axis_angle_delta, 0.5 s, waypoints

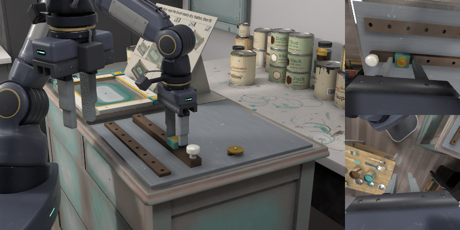R 353 -184 237, -1 0 -100, 50 86 0, 26. L 447 197 51, 0 0 -100, -58 81 0, 51. Base. Camera 587 -814 480, -14 93 -35, 99 14 -1

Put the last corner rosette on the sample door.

right position: 0.0 0.0 0.0
left position: 0.0 0.0 -0.2; rotation: -0.39 -0.89 0.24 0.1; gripper: 1.1
base: 0.0 0.0 0.0
